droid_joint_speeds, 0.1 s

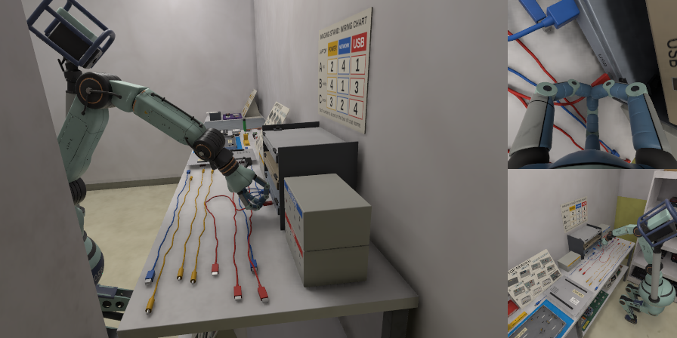R joints 13 15 97 29 24 26, 627 -103 48, 57 2 -82, 40 -88 26, 1, tips 0 -9 133, 6 3 130, -8 5 134. Torso joints 48. Base. Camera 536 -974 448, 8 95 -31, 99 -10 -6

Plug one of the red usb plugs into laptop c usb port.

[-0.02, 0.05, -0.08, -0.06, 0.02, 0.07, 1.00, 0.000, 0.013, -0.005, 0.000, 0.000, 0.000, 0.000, 0.000, 0.000, 0.000, 0.000, 0.000, 0.00]
